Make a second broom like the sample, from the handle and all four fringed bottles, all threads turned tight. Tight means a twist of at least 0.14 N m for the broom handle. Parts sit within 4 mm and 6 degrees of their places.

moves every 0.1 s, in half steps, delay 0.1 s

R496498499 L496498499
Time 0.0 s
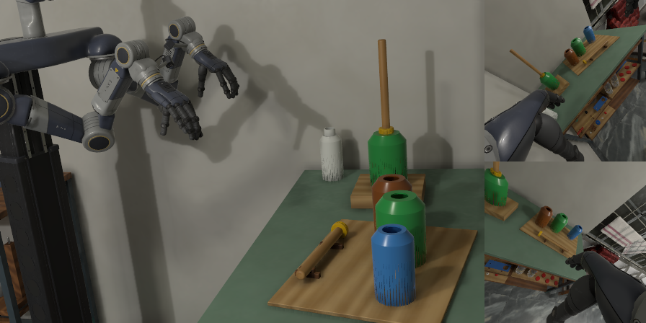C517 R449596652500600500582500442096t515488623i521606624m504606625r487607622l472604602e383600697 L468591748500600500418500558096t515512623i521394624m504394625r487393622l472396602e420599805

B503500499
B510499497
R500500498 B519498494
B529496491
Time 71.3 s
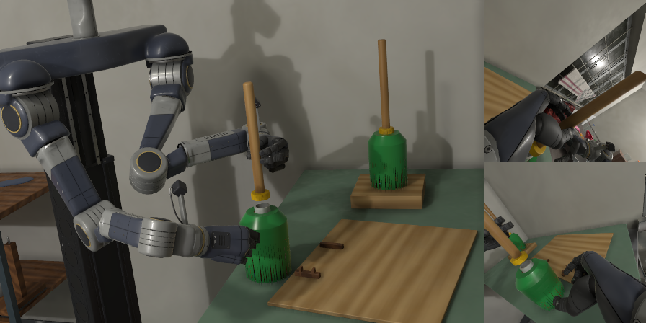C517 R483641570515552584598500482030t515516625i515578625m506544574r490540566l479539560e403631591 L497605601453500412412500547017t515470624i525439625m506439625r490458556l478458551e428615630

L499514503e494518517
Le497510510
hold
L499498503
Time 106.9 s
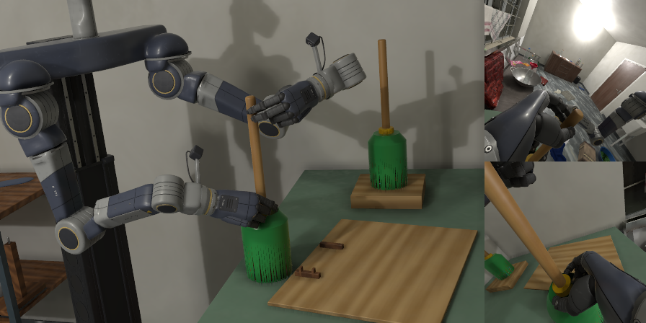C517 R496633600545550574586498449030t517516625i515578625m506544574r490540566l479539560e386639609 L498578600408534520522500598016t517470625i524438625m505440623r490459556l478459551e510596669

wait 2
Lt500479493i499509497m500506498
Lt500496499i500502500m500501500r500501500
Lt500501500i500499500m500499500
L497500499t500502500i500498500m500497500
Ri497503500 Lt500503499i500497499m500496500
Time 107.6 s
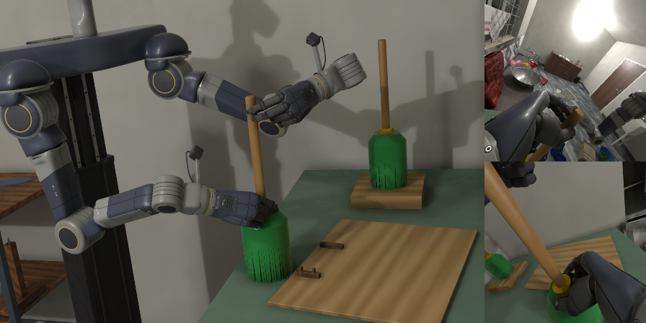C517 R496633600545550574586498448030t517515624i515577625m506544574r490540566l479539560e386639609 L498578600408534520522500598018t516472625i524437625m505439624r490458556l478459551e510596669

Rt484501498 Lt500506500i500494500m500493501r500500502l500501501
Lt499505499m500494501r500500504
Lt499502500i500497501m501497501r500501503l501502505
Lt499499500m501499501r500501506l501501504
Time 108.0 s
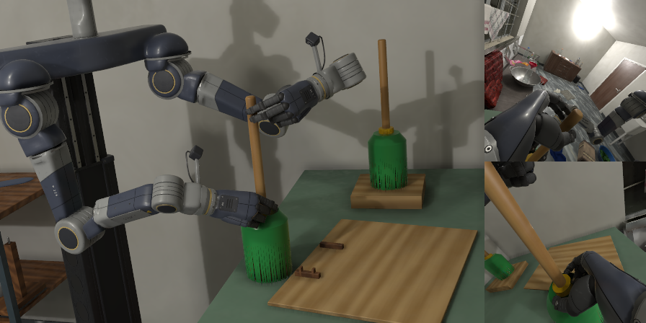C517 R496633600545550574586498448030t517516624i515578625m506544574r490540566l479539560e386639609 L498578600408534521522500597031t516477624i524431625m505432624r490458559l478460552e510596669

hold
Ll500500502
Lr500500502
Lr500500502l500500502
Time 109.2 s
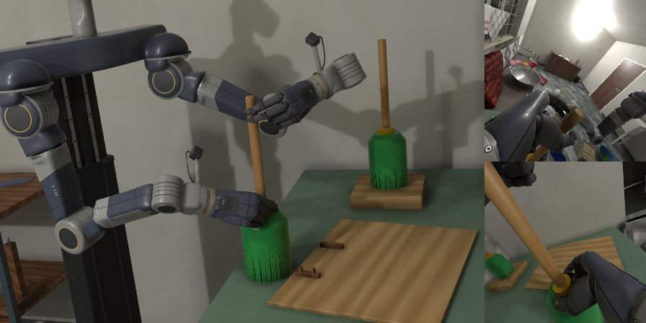C517 R496634600545550574586498449030t517516625i515579626m506544574r490540566l479539560e386639608 L498578600408534521522500598043t515482625i524424626m506424625r490459566l479461560e510596670

R496516501496498506500t483489498i496512499 L500500500500498500500
R495494504498502505500t481489498 L502500499500498500500
R495478504t481491497i501497500 L520500496500500500500
R494468502i503493501 L543498496
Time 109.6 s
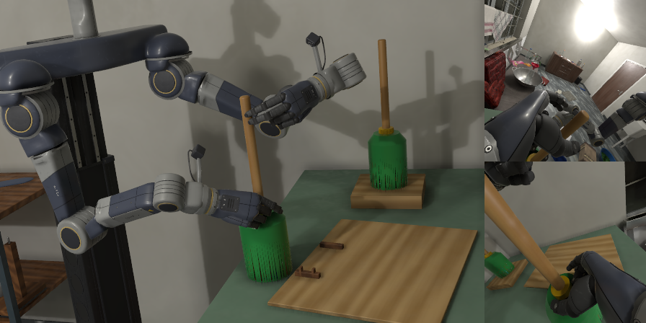C517 R496633600543551574586501449045t514507625i512592625m506544574r490540566l479539560e387639608 L499578600408534519520500598070t515496625i524411626m506411625r490459566l479461560e510597670

R493466492t493498499 L559498503500496500500
R486464482t506503501 L568500514500486500500
R475468463t513506502 L577500532500474500500
R465472445t512506502 L581500541499466498500
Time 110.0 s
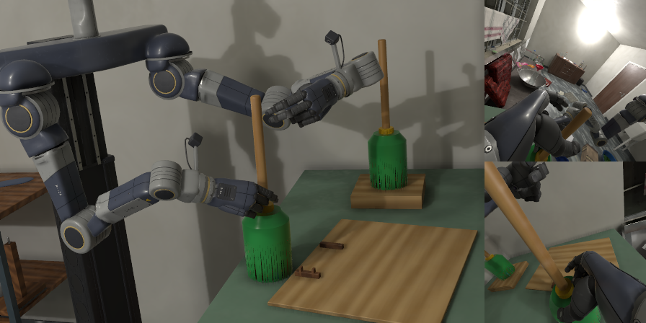C517 R494626598543552573586501449046t502503623i515585626m506544574r490540566l479539560e390638607 L511578600407534515515500599070t515496625i524411626m506411625r490459566l479461560e513590669

R459476434t507504501 L567500538499470498500
R456480431 L545498527500480500500e507488529
R461484440 L521498511502490499500
R472490455
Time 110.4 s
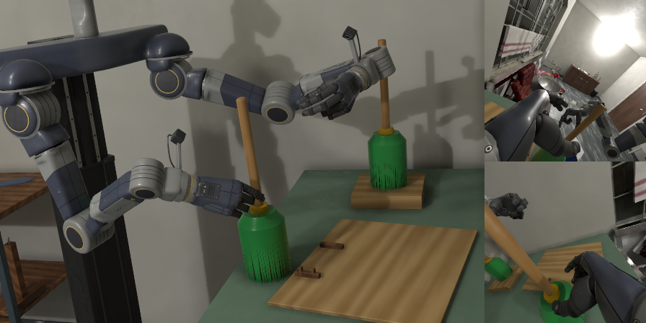C517 R486621585543552573586500449040t514509624i515585626m506544574r490540566l479539560e392637604 L527578607406534495495500600070t515496625i524411626m506411625r490459566l479461560e515588677

R485496478 L496500500
hold
hold
hold
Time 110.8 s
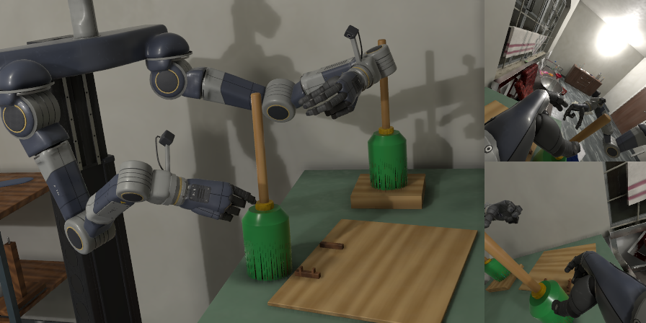C517 R483620579543552573586500449040t515509624i515585626m506544574r490540566l479539560e394637602 L527578607406534494493500600070t515496625i524411626m506411625r490459566l479461560e515588678

hold
hold
R495500498 L493500498
L491498499
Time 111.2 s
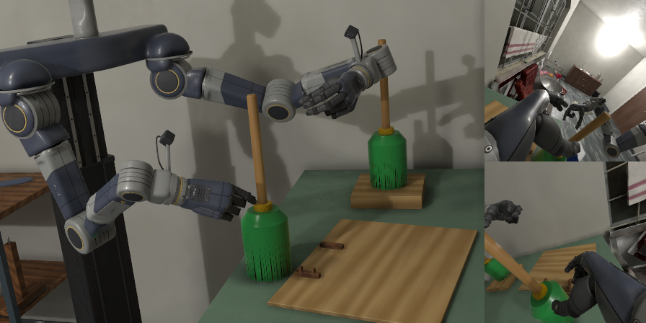C517 R483620579543552573586501449040t515509624i515585626m506544574r490540566l479539560e394637602 L527578607406534494493500600070t515496625i524411626m506411625r490459566l479461560e515588678

L493498498
R497500499
hold
hold
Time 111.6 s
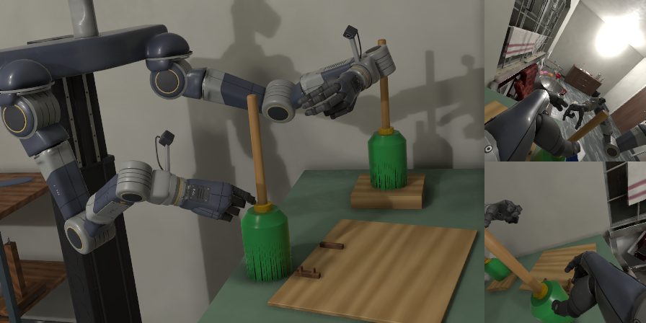C517 R483620578543552573586501449040t515509624i515585626m506544574r490540566l479539560e394637602 L527578607406534494493500600070t515496625i524411626m506411625r490459566l479461560e515588678

hold
hold
R496500501
hold
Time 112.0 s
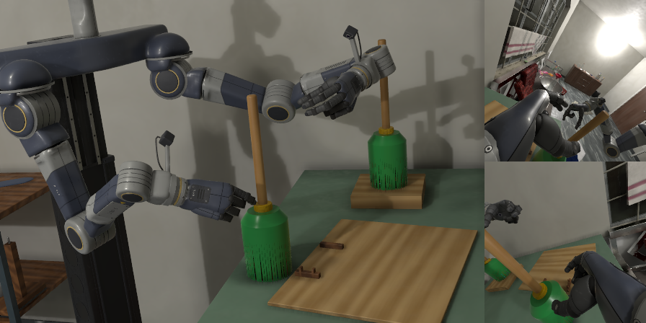C517 R483620578543552573586500449040t515509624i515585626m506544574r490540566l479539560e394637602 L527578607406534494493500600070t515496625i524411626m506411625r490459566l479461560e515588678

hold
hold
hold
hold
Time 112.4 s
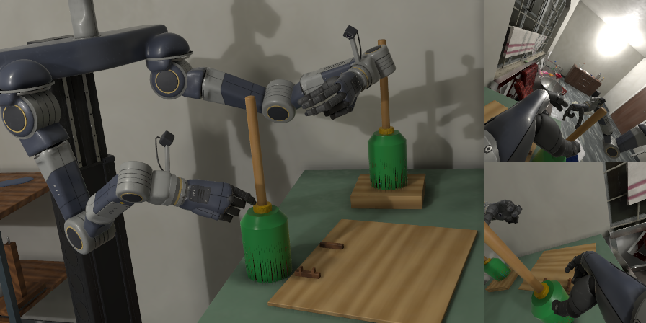C517 R483620579543552573586501449040t515509624i515585626m506544574r490540566l479539560e393637602 L527578607406534494493500600070t515496625i524411626m506411625r490459566l479461560e515588678

hold
hold
hold
hold
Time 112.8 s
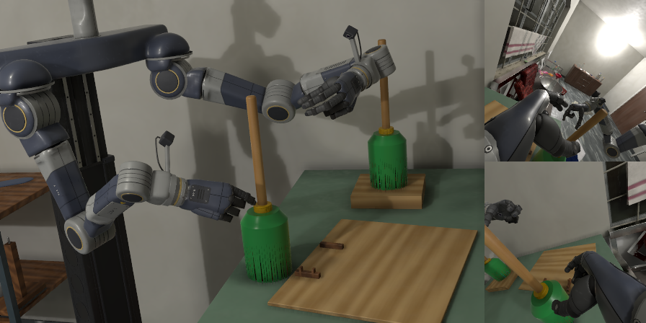C517 R483620579543552573586501449040t515509624i515585626m506544574r490540566l479539560e393637602 L527578607406534494493500600070t515496625i524411626m506411625r490459566l479461560e515588678

hold
hold
hold
hold
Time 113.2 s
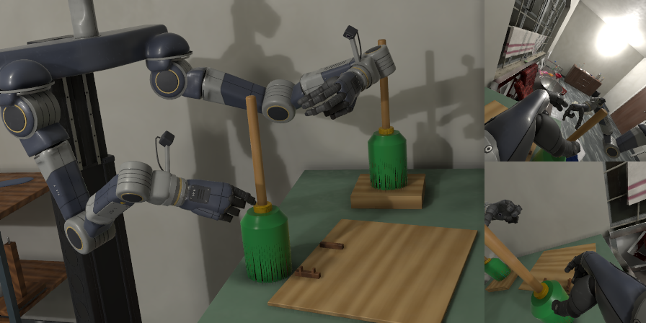C517 R483620579543552573586501449040t515509624i515585626m506544574r490540566l479539560e393637602 L527578607406534494493500600070t515496625i524411626m506411625r490459566l479461560e515588678

hold
hold
hold
hold
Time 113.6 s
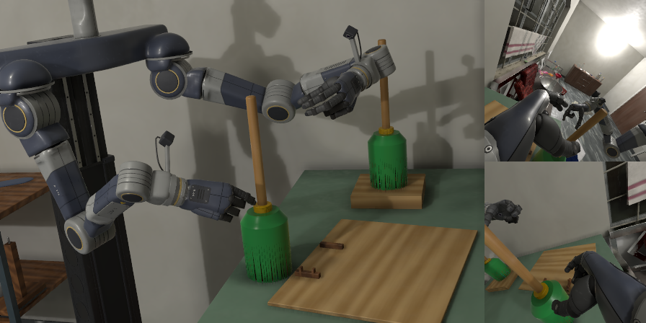C517 R483620579543552573586501449040t515509624i515585626m506544574r490540566l479539560e393637602 L527578607406534494493500600070t515496625i524411626m506411625r490459566l479461560e515588678

done
